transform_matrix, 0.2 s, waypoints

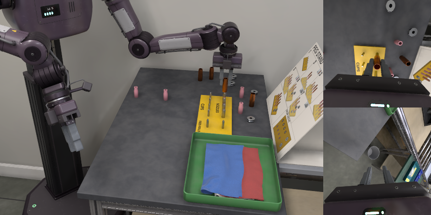R 574 -193 1003, 53 0 -85, 85 0 53, 31. L 453 522 922, 0 0 -100, 75 66 0, 20. Base. Camera 1357 -510 1604, -68 53 -51, 62 79 -1
right matrix: 0.000 0.847 0.531 0.574 1.000 0.002 -0.003 -0.193 -0.004 0.531 -0.847 1.003; gripper: 0.031
left matrix: -0.660 0.751 0.002 0.453 0.751 0.660 0.000 0.522 -0.001 0.001 -1.000 0.922; gripper: 0.020
base: 0.000 0.000 0.000

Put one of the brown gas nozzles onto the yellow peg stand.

right matrix: 0.001 0.844 0.536 0.574 1.000 0.000 -0.002 -0.193 -0.002 0.536 -0.844 1.003
left matrix: -0.666 0.746 0.003 0.453 0.746 0.666 0.007 0.523 0.003 0.007 -1.000 0.914; gripper: 0.016
